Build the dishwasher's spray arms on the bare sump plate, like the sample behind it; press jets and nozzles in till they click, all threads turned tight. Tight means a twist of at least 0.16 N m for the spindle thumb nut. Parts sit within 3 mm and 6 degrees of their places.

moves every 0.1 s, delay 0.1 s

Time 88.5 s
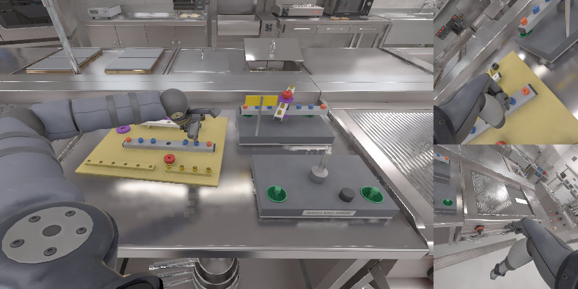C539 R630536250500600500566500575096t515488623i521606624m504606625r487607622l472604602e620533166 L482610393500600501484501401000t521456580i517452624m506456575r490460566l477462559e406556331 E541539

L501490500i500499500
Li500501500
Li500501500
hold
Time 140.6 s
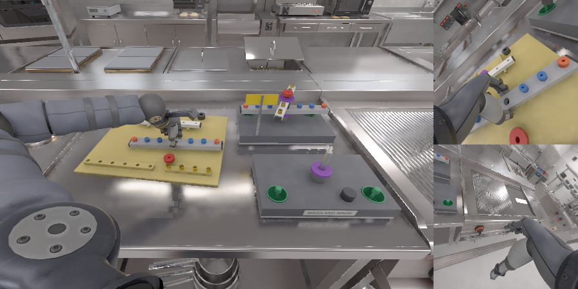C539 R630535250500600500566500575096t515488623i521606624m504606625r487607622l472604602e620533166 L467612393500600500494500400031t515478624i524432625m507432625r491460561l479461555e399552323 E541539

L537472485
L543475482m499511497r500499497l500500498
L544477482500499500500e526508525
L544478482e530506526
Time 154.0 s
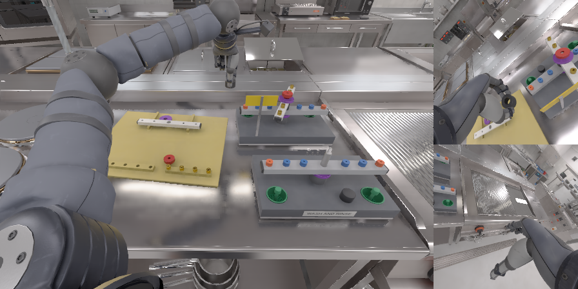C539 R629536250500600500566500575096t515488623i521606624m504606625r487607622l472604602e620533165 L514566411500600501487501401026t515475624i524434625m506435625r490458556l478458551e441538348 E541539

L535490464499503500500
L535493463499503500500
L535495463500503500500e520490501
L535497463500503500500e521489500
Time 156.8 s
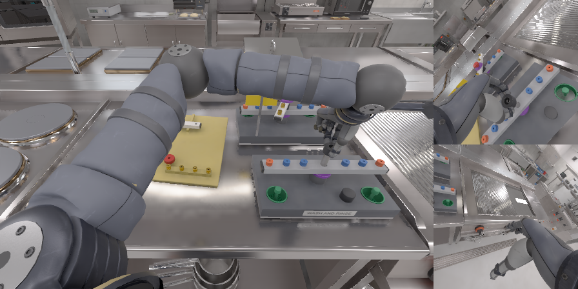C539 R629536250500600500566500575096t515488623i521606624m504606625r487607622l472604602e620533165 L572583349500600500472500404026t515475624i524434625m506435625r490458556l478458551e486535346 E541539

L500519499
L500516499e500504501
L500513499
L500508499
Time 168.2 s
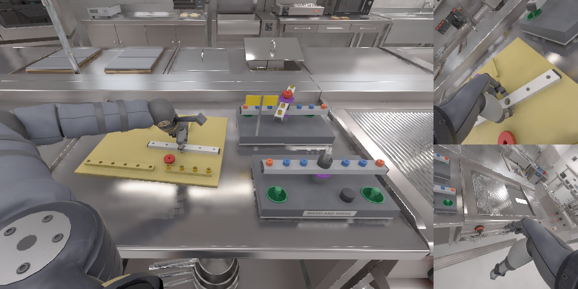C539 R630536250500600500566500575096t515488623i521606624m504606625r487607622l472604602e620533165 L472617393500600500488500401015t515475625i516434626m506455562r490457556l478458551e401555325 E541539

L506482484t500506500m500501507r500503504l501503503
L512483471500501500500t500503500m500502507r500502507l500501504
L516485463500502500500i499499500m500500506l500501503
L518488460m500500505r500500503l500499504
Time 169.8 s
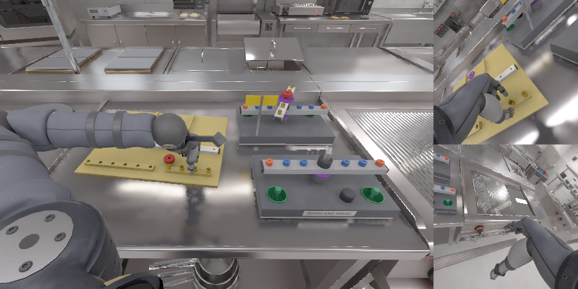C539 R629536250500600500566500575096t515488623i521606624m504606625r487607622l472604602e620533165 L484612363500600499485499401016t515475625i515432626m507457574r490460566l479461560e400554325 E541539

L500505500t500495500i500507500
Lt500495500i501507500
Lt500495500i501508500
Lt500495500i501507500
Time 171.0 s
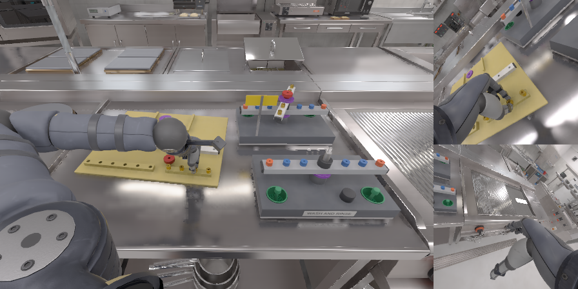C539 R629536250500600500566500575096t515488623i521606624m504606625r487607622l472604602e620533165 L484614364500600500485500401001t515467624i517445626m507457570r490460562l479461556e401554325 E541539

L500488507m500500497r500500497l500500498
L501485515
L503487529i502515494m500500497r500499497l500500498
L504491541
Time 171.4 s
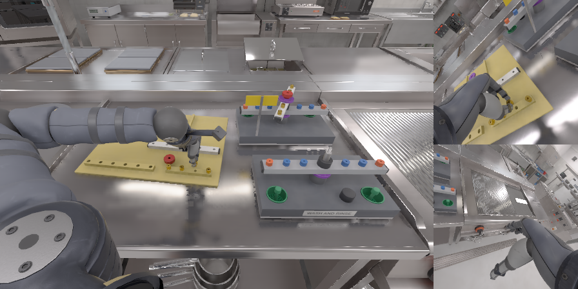C539 R630536250500600500566500575096t515488623i521606624m504606625r487607622l472604602e620533166 L484609369500600500485500401001t515467624i516445626m507457567r490460559l479460553e401554326 E541539

L504496546
L504500543m500499498r499499498l500499499
L503507531
L501511518
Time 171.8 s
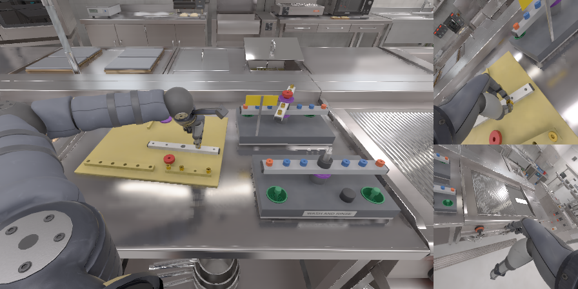C539 R629536250500600500566500575096t515488623i521606624m504606625r487607622l472604602e620533165 L486608387500600499485499401001t515467624i516445626m507456564r490458557l479460552e407555331 E541539

Re500500501 L500507507m500499499r500498499l500499499e503497502
L500502501501500500500
L500499500
hold
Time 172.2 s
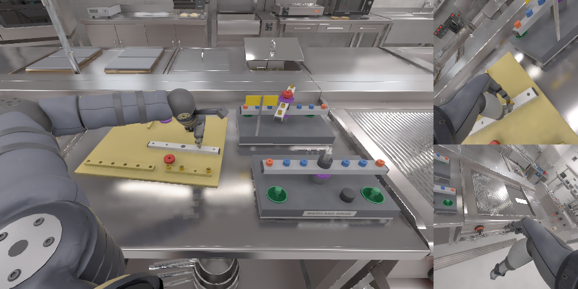C539 R630536250500600500566500575096t515488623i521606624m504606625r487607622l472604602e620533166 L486610390500600500485500401002t515467624i516445626m507455563r490457556l478458551e409554333 E541539

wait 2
L500501500
L500501501
L500502501
L500503500
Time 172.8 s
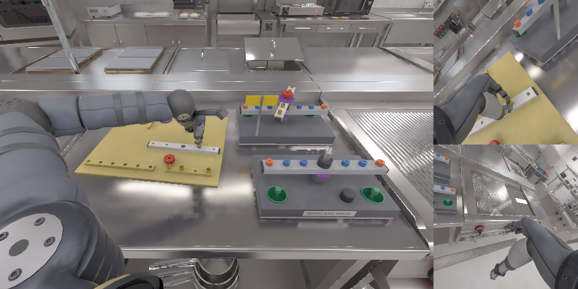C539 R630536250500600500566500575096t515488623i521606624m504606625r487607622l472604602e620533166 L486611391500600500485500401002t515467624i516445626m507455563r490457556l478458551e409554333 E541539

hold
L500502500
hold
hold
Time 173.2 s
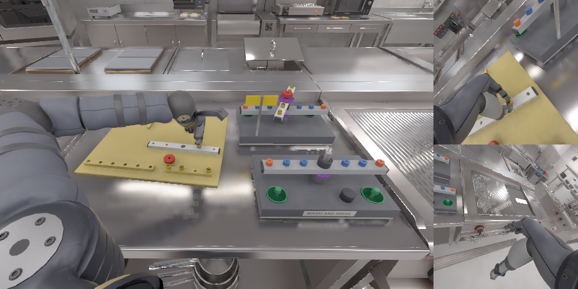C539 R630536250500600500566500575096t515488623i521606624m504606625r487607622l472604602e620533166 L486612391500600500485500401002t515467624i516445626m507455563r490457556l478458551e409555333 E541539

hold
L499502500
L499504500
L499507500
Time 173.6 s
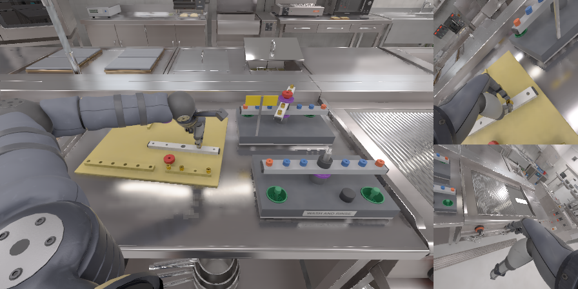C539 R629536250500600500566500575096t515488623i521606624m504606625r487607622l472604602e620533166 L486612391500600500485500401002t515467624i516445626m507455563r490457556l478458551e409555333 E541539

L500509499
L500508499
hold
hold
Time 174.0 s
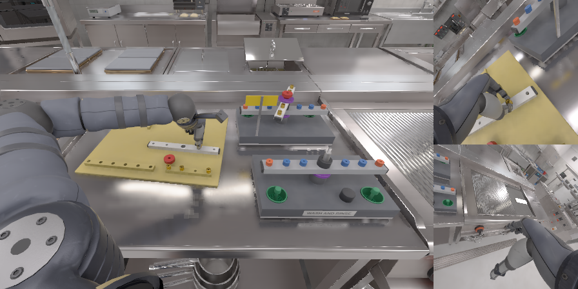C539 R629536250500600500566500575096t515488623i521606624m504606625r487607622l472604602e620533166 L486613391500600501485501401002t514466624i516445626m507455563r490457556l478458551e409555333 E541539

L499507499t504485495i503516494
L499508499
L498509499
L498510499
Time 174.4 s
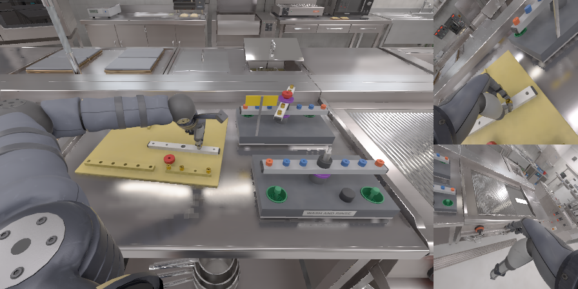C539 R629536250500600500566500575096t515488623i521606624m504606625r487607622l472604602e620533166 L486613391500600501485501401001t515466624i517445626m507455563r490457556l478458551e409555333 E541539

L498510499
L498509499
L498504499t502485495i502518493
L499500500
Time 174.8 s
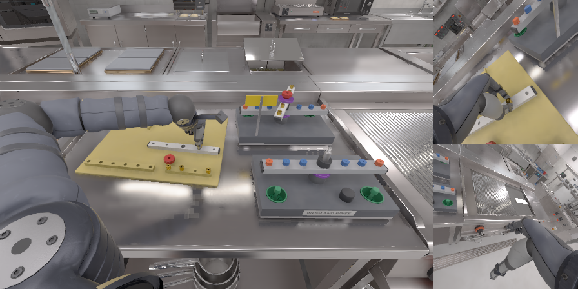C539 R629536250500600500566500575096t515488623i521606624m504606625r487607622l472604602e620533166 L486613391500600501485501401001t516466624i516444626m507455563r490457556l478458551e409555333 E541539

L499500500
hold
hold
L500500500t501492498i502509497
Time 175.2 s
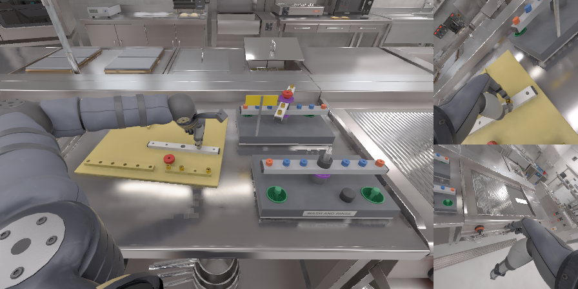C539 R629536250500600500566500575096t515488623i521606624m504606625r487607622l472604602e620533166 L486613391500600500485500401001t516466624i516445626m507455563r490457556l478458551e409555333 E541539

L500499500t501500500i500501500
L500498500t500501500i500499500
L500497500t500502500i499498500
L500489497t500503499i499497499
L502482492t500508500i499489499m500500502r500501502l500501501
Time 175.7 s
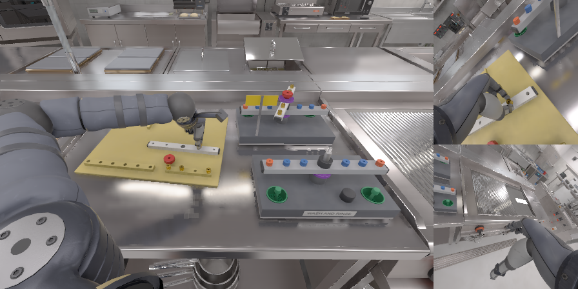C539 R629536250500600500566500575096t515488623i521606624m504606625r487607622l472604602e620533165 L486612391500600500485500401005t516468624i516443627m507455563r490457556l478458551e409555333 E541539

L507483476t500508500i499486498m500502506r500504504l501502505
L513487459t500504500i500491499m500501504r500501505l500501504
L515493451i500497500m500501506r500501503l501502504
L515499451m500500506r500499504l501501504
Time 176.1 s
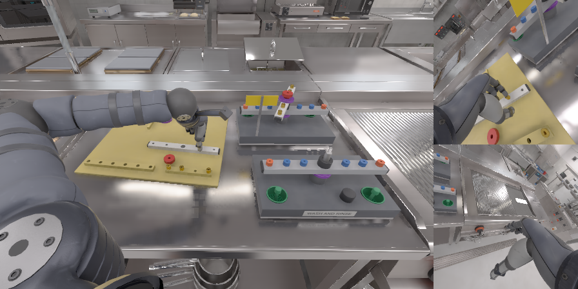C539 R630536250500600500566500575096t515488623i521606624m504606625r487607622l472604602e620533165 L489606380500600500485500401017t515476624i515430625m507456567r490459559l478460554e407554332 E541539

L511506462l501501504
L507511476i500501500r500499503l500499503
L504508488m499500502r500500502l500500501
Ll500500501
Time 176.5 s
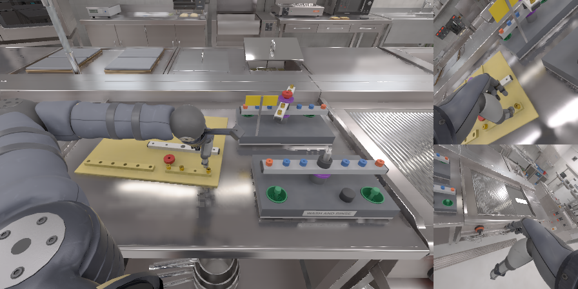C539 R629536250500600500566500575096t515488623i521606624m504606625r487607622l472604602e620533166 L494608363500600500485500401017t516475624i515431625m507456573r490458564l479461559e409555333 E541539

L500500500r500501501
Lr500501501
L500501500t500497500i500504500r500501501
L500508500
L500515499t500497500i500505500
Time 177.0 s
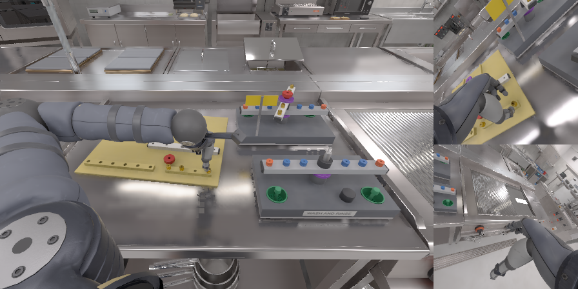C539 R629536250500600500566500575096t515488623i521606624m504606625r487607622l472604602e620533166 L494609363500600500485500401014t516474624i515432625m506457574r490460566l478461560e409555334 E541539

L500514499t499497500i500505500
L500510500i500505500
Lt499497500i500505500
Lt500497500i500505500
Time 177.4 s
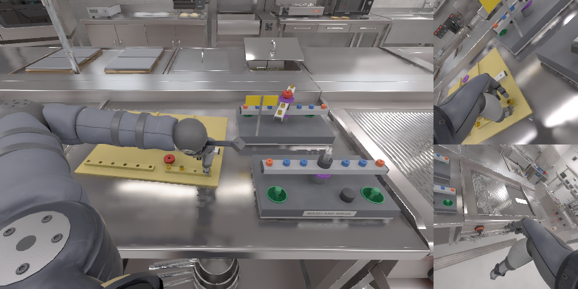C539 R630536250500600500566500575096t515488623i521606624m504606625r487607622l472604602e620533165 L494614362500600500485500401008t515470624i516438626m506457574r490460566l478461560e410556334 E541539

L500500500t500497500i500505500
Lt500497500i501505500
Lt500497500i501506500
Li501504499
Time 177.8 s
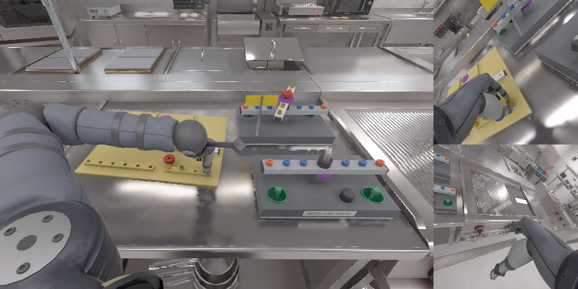C539 R630536250500600500566500575096t515488623i521606624m504606625r487607622l472604602e620533166 L494614362500600500485500401003t515468624i516443626m506457574r490460566l478461560e410556334 E541539

Lt501493498i501509496m500500498r500500498l500499498
Lt502487496i502513494m501500497r500500497l501500497
L500497500t502486495r500500497l501499497
L500493501t501485495i502513495m500500497r500500497l501499497
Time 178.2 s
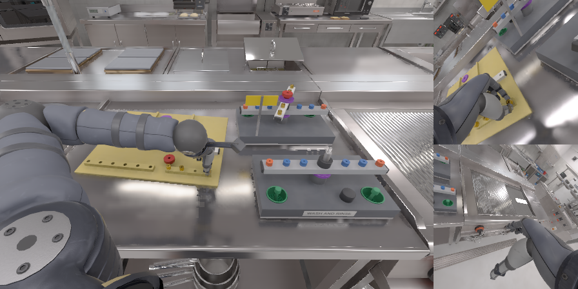C539 R630536250500600500566500575096t515488623i521606624m504606625r487607622l472604602e620533165 L494614362500600500485500401001t515467624i516445625m506456572r490460564l479461557e410555334 E541539

L501488507500501500500i502514495m500500497r500500497
L502486515500502500500t502487496m500500497r500500497l500500498
L504488528500504500500m500500497r500500497l500500498
L506492539500507500500
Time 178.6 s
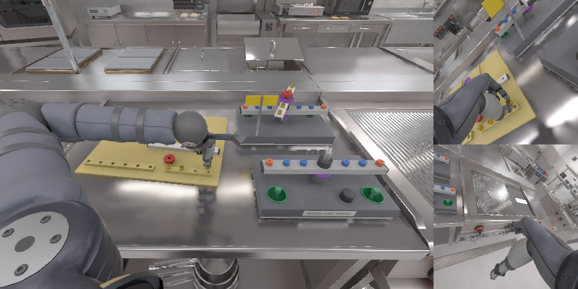C539 R630536250500600500566500575096t515488623i521606624m504606625r487607622l472604602e620533166 L495609367500600500482500402001t515466624i516445626m507456569r490460560l479460554e410555334 E541539

L508496544500508499500m500500497r500499497l500499498
Re500500500 L507500542500507499500e511496508
L505506531501504500500m500500497l500499498
L503509518t502486496m500500497r499499499
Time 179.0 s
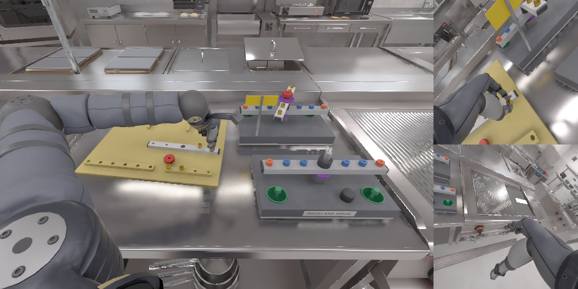C539 R629536250500600500566500575096t515488623i521606624m504606625r487607622l472604602e620533165 L498608384500600499473499404001t515466624i516445626m506456566r490459557l478459552e413554336 E541539

L501508507
hold
Lm500499499r500498499
hold
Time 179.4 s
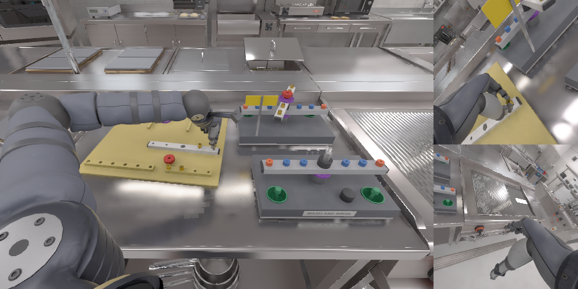C539 R629536250500600500566500575096t515488623i521606624m504606625r487607622l472604602e620533165 L499611389500600500472500404001t515466624i516445626m507456563r490458556l478458551e415554338 E541539

hold
L499501499501500499500
L498502499502500498500
L498502499
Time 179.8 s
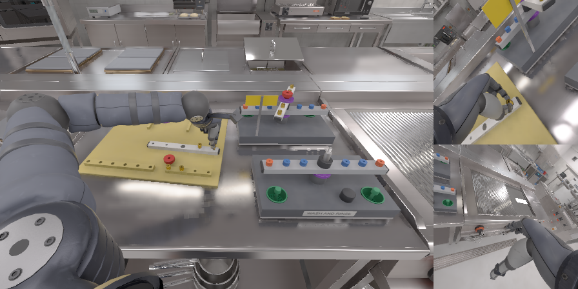C539 R630536250500600500566500575096t515488623i521606624m504606625r487607622l472604602e620533165 L498611388502600502472502404002t515466624i516445626m507455563r490457556l478458551e414554337 E541539

L500502499
L500503500
L500502500
hold
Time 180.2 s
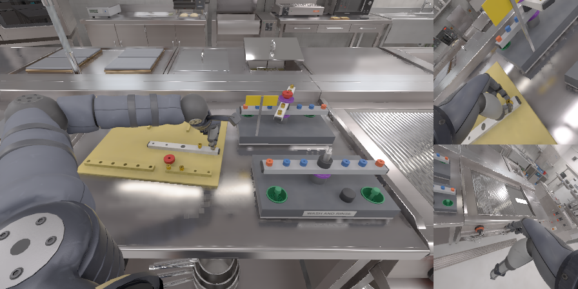C539 R629536250500600500566500575096t515488623i521606624m504606625r487607622l472604602e620533166 L498612388502600502472503404002t515466624i516445626m507455563r490457556l478458551e414555337 E541539

hold
hold
L500503500
L500505500
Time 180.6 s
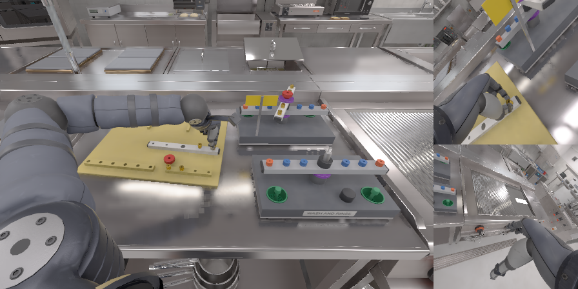C539 R629536250500600500566500575096t515488623i521606624m504606625r487607622l472604602e620533166 L498612388502600502472503404002t515466624i516445626m507455563r490457556l478458551e414555337 E541539

L500507500
L499509500500500500500
L499509500
hold
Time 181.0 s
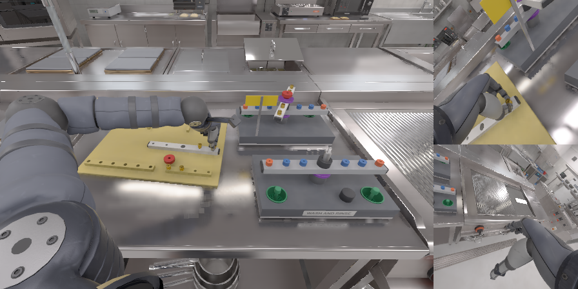C539 R629536250500600500566500575096t515488623i521606624m504606625r487607622l472604602e620533166 L499613389503600503472503404001t515466624i516445626m507455563r490457556l478458551e414555337 E541539

hold
hold
L498507500
Lt502485495i503515494
L498509500
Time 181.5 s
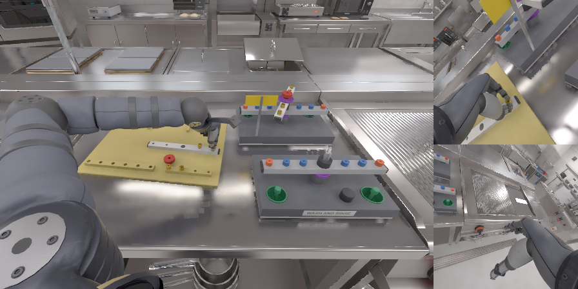C539 R629536250500600500566500575096t515488623i521606624m504606625r487607622l472604602e620533166 L499613389503600503472504404001t515466624i516445626m507455563r490457556l478458551e414555337 E541539

L498510499
L498511499
hold
hold
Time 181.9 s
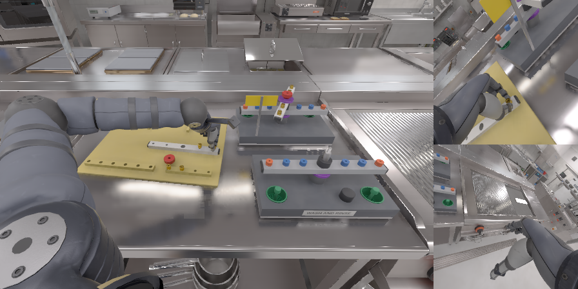C539 R630536250500600500566500575096t515488623i521606624m504606625r487607622l472604602e620533166 L498614389503600503472504404001t515465624i517444626m507455563r490457556l478458551e414555338 E541539

L498505500
L499501500
L499501501
L499501500
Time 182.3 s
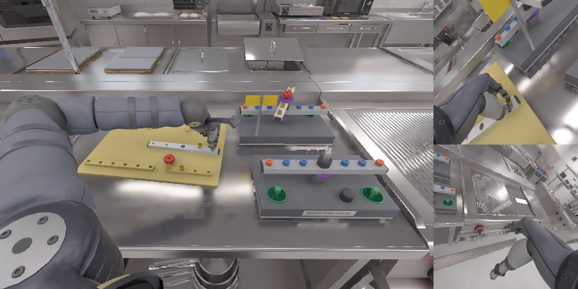C539 R629536250500600500566500575096t515488623i521606624m504606625r487607622l472604602e620533166 L498613388502600502472503404001t515465624i517444626m507455563r490457556l478458551e414555337 E541539

hold
hold
L499501500t502490497i501512496
L499500500t501496499i500504499
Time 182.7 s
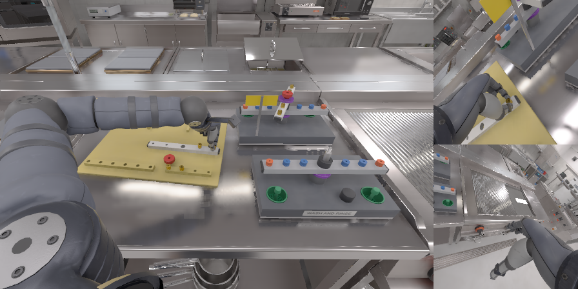C539 R629536250500600500566500575096t515488623i521606624m504606625r487607622l472604602e620533166 L498613388502600502472503404001t515465624i517444626m507455563r490457556l478458551e414555337 E541539

L499499500t500501500i500499500
L500498500t500502500i500498500
L499491500t500503500i500497500
L497484497t500504500i500496500
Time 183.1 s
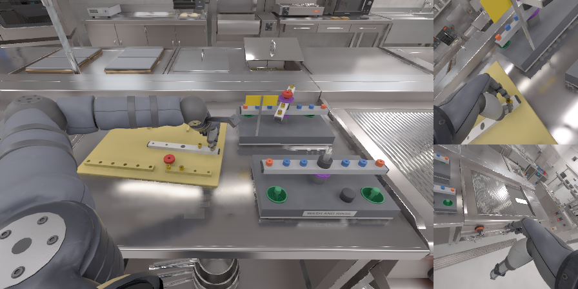C539 R629536250500600500566500575096t515488623i521606624m504606625r487607622l472604602e620533166 L498613388502600502472503404004t515467624i517442626m507455563r490457556l478458551e414555337 E541539

L487483487t500509500i499490499m500501505r500502504l500500503
L475486476499500500500t500506500m500501504l500501503
L468491470499500501500m500501509r500502507l501502506
L466495468499500501500i499498500r500501504l500501503
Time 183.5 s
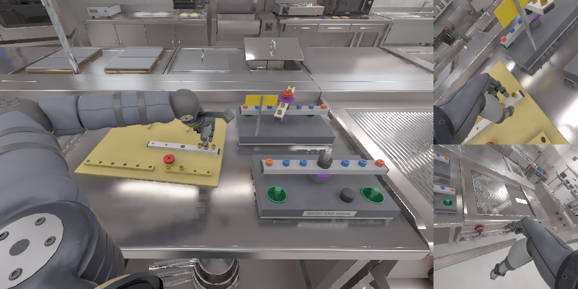C539 R629536250500600500566500575096t515488623i521606624m504606625r487607622l472604602e620533165 L492606383502600502472502404015t515474624i516433625m507456566r490458559l478459553e407554331 E541539

L466499468499500501500m500500506r500500504l500500503
L469503470498500501500r500500502l500500502e473503464
L477507478r500500502e482504472
L486510487r500500502
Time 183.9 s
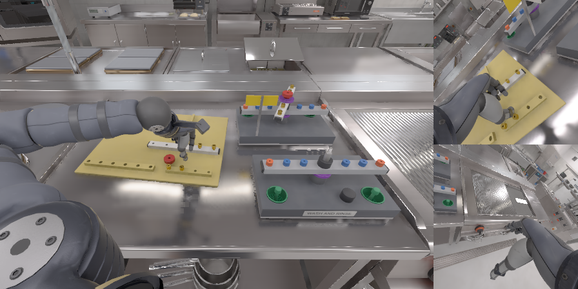C539 R630536250500600500566500575096t515488623i521606624m504606625r487607622l472604602e620533166 L477605369501600501472501404016t515475624i515431625m507457573r490459564l478460558e394555317 E541539

L494508494l501500501
hold
Lr500501501
Ll500501501
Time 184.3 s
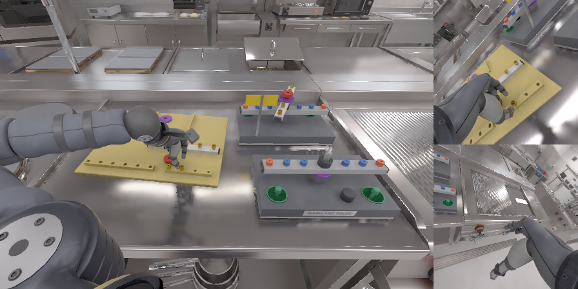C539 R629536250500600500566500575096t515488623i521606624m504606625r487607622l472604602e620533166 L474608365501600500472500404016t515475624i515431625m507457574r490459566l479460559e391555312 E541539

L500501500t500497500i500504500
L500507500i500505500
L500513499t500497501i500505500
L500513499t500497501i500505500
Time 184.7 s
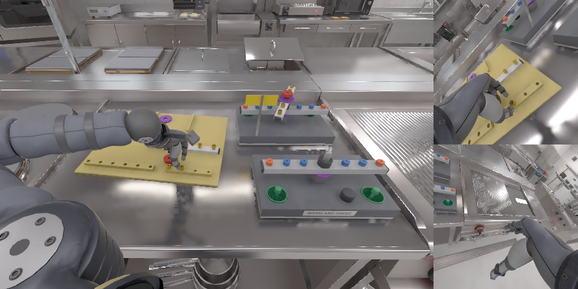C539 R630536250500600500566500575096t515488623i521606624m504606625r487607622l472604602e620533166 L474610365501600500472500404012t515473624i515435625m507457574r490460567l479461560e391555312 E541539

L500510500t500497500i500505500
L500505500t499495500i500505500
Lt500495500i501505500
Lt500495500i501505500
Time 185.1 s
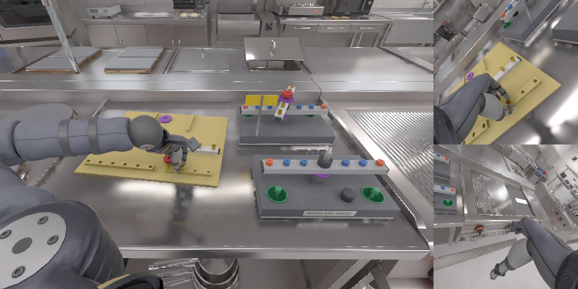C539 R630536250500600500566500575096t515488623i521606624m504606625r487607622l472604602e620533166 L474614365501600500472500404005t515468625i516440626m507456574r490460567l479461560e391555312 E541539

Lt500495500i501506500
Lt500496499i500504499r500500499
Lt501491497i501509496m500500498r500500497l501499498
Lt502485495i503514494m500500497
